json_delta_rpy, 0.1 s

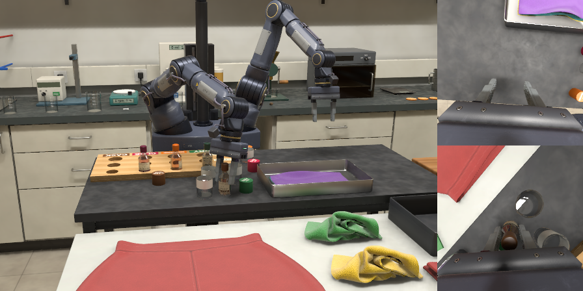R 671 -11 49, 18 -17 -97, -68 -73 0, 38. L 356 423 156, 17 0 -99, -1 -100 0, 59. Base. Camera 2005 -222 550, -95 14 -28, 15 99 -1

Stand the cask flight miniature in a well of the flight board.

{"right": {"position": {"x": 0.0, "y": 0.1, "z": 3.5}, "grip": 0.31}}
